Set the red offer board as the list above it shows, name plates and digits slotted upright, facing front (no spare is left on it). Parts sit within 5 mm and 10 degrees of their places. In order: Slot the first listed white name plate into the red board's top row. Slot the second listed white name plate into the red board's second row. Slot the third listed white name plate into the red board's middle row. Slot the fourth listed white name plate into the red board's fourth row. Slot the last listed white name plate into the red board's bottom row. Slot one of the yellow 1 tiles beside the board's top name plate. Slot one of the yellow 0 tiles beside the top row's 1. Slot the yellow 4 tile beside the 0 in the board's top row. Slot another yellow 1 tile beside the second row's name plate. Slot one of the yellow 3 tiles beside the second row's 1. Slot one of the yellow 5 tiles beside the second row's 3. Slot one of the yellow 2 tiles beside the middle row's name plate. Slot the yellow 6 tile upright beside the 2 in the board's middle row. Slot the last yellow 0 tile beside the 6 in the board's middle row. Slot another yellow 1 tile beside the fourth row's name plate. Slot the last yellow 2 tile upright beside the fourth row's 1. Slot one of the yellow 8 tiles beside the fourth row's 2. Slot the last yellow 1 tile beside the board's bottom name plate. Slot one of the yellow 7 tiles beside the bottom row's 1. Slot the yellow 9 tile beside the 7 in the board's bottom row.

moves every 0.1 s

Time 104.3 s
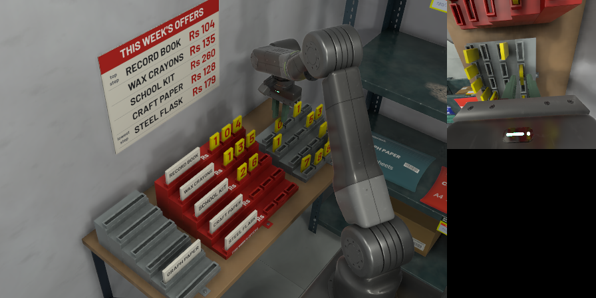C543 R543759565500600500424500565022e556651487

R500512499
R501506498
hold
R500499499
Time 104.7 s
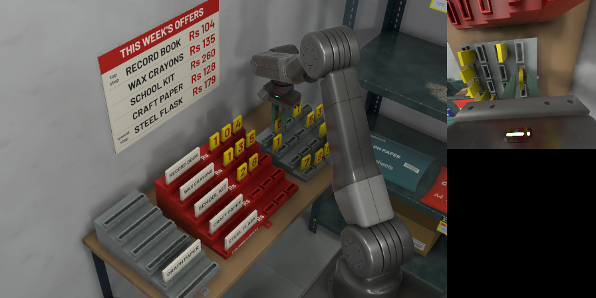C543 R543762565500600500424500565022e556652488

R500499499500500500478
hold
hold
hold
hold
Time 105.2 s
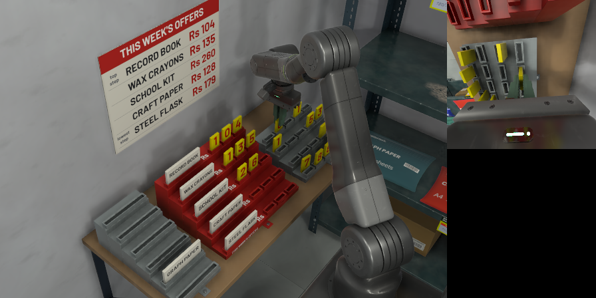C543 R543762565500600500424500565007e556652488

hold
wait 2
R500492499
R499482498
R497469492
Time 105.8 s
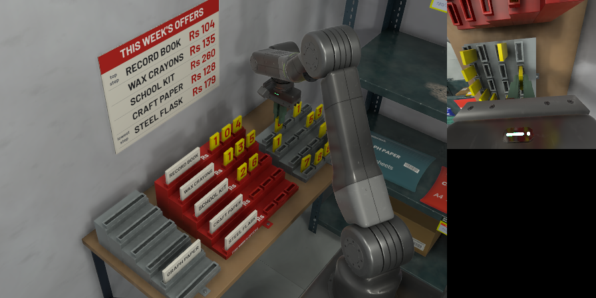C543 R543759565500600500424500565007e556651487

R494461483
R489468469
R484481457
R482494451
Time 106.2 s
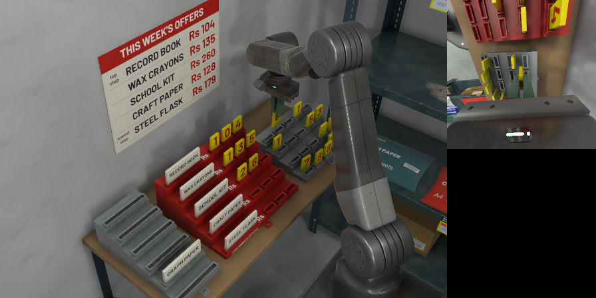C543 R538746553500600501424500565007e557642474

R481504451
R482514454
R485518458
R490517471
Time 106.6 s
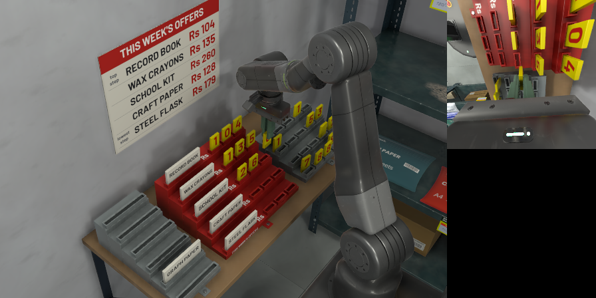C543 R530751533500600501424500565007e556637463

R495514484
R498508494
hold
hold
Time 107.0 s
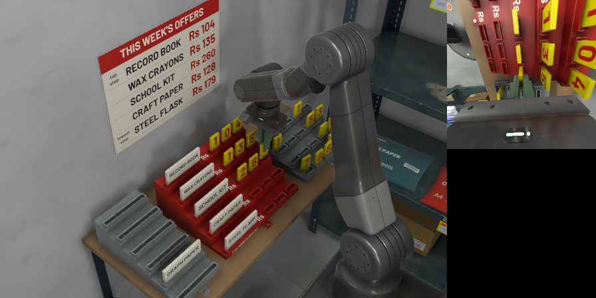C543 R529755529500600500424500565007e554637463

hold
R501503499
R501507499500501500500
R501509499
R500509499
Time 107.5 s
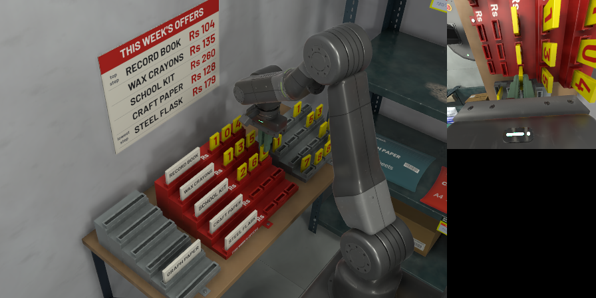C543 R529758529500600500425500566007e554638464

R500507499
R500504499500500500515
hold
hold
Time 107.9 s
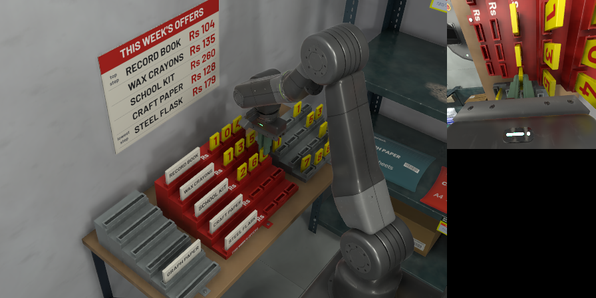C543 R529760529500600500425500566010e553639465

hold
hold
hold
hold
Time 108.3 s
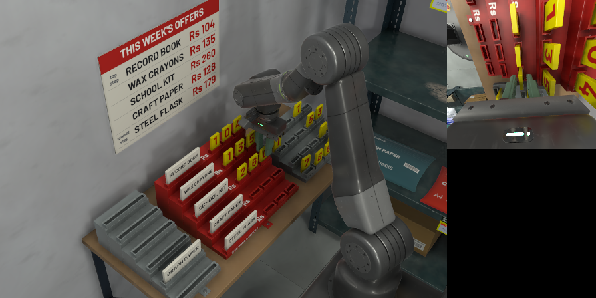C543 R529760529500600500425500566022e553639465

R501493499
R502486500
R505477505
R509472513500501500500
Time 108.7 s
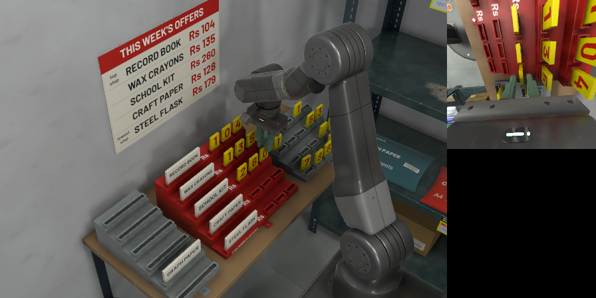C543 R529756530500600500425500566022e555637463

R516482525500502500500
R521499533500502500500
R521514533500502500500
R517520528500502500500
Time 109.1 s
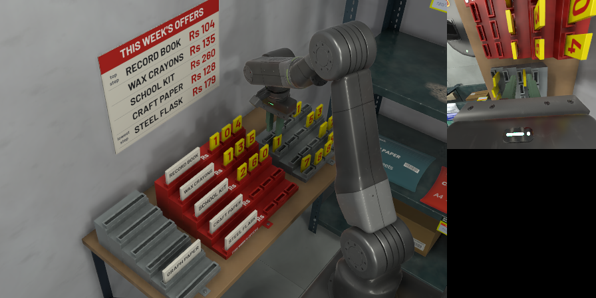C543 R538753543500600500427500568022e557640470

R511518517
R505513507501501500500
R502506501
hold
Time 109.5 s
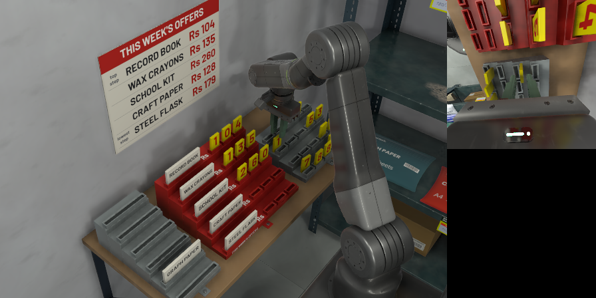C543 R541759548500600500428500569022e557644476

hold
hold
R499508499
R499515499
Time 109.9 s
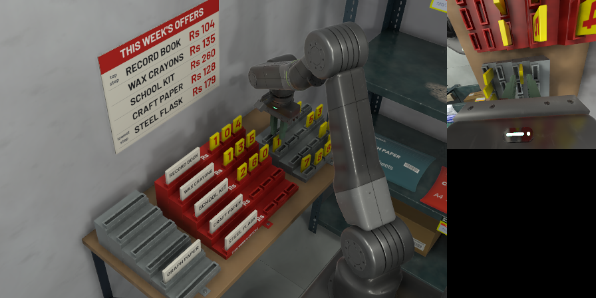C543 R541762548500600500428500569022e556644477

R500516499
R501512499
R501507498
hold
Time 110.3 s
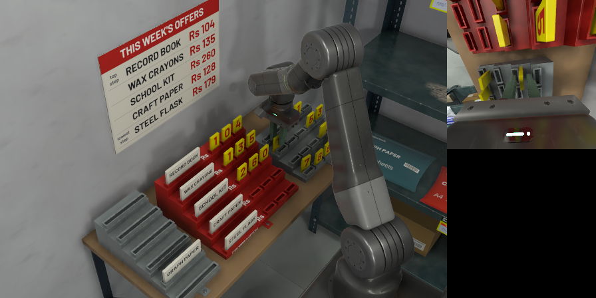C543 R541766548500600500428500569022e555646480

R500499499
R500498499500499500478
R500499499
hold
hold
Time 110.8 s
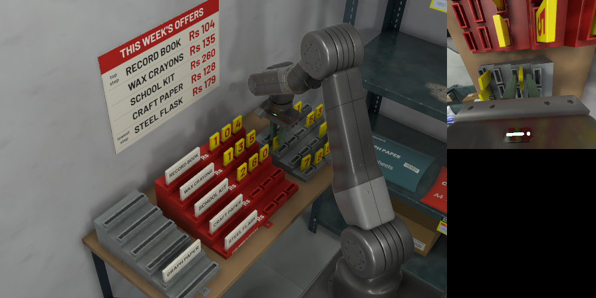C543 R541766548500600500427500569020e555646480

hold
hold
hold
hold
R500491499
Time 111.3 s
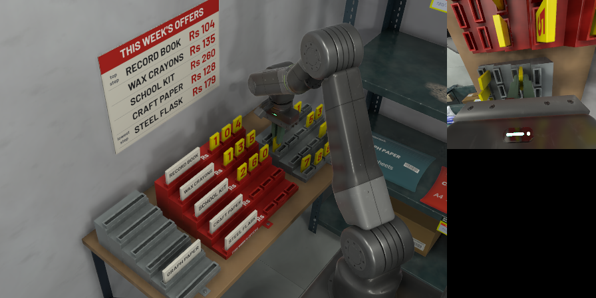C543 R541766548500600500427500569007e555646480

R500482498
R499468496
R498458492
R494455482
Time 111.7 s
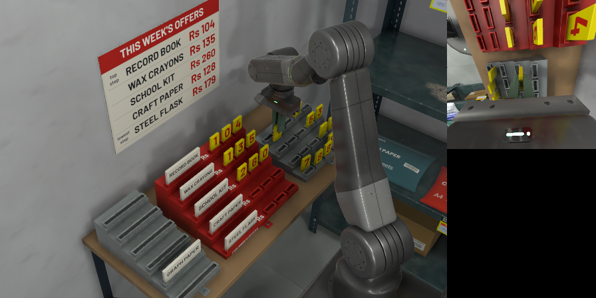C543 R540754547500600500427500569007e558641473

R489461471500499500500
R484475461
R482489454500499500500
R482502451500498500500
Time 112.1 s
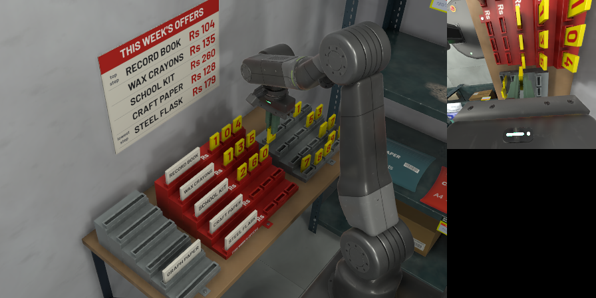C543 R533743529500600501426499568007e560634458

R482512452
R483520454499499500500
R483524457499499500500
R485529461
